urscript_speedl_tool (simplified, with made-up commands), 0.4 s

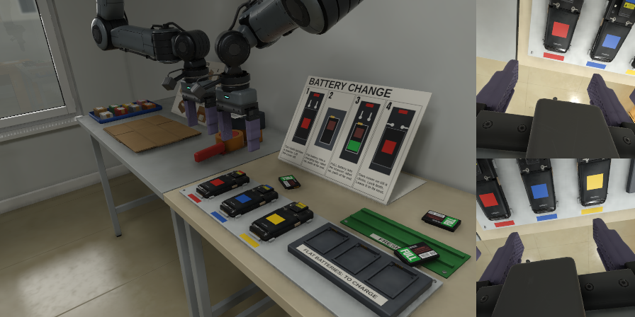R -19 286 772, 0 100 0, 60 0 -80, 94. L -120 286 908, 0 100 0, 60 0 -80, 94. Base. Camera 489, -3 40 92, 100 8 0

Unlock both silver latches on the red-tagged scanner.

right: speedl(in_tool([0.017, -0.011, 0.020, 0.09, 0.03, -0.13]), a=5)
right: rq_move(109)
left: speedl(in_tool([0.008, 0.003, 0.021, 0.00, -0.06, 0.00]), a=5)
left: rq_move(109)
set_base([0.000, 0.000, 0.000])
